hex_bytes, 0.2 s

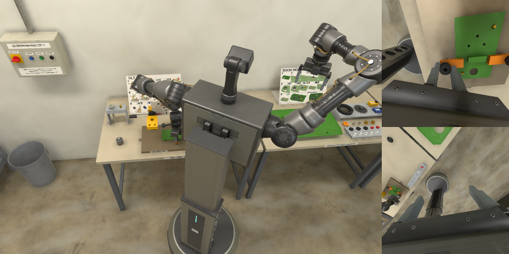R 597 689 992, 0 100 0, 88 0 -47, 110. L -65 1268 1130, 0 100 0, 21 0 98, 27. Base. Camera 1341, 2 71 70, 100 -3 0

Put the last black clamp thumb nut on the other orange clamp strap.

8008008008008008000008008008007FD801C88D5E800800800
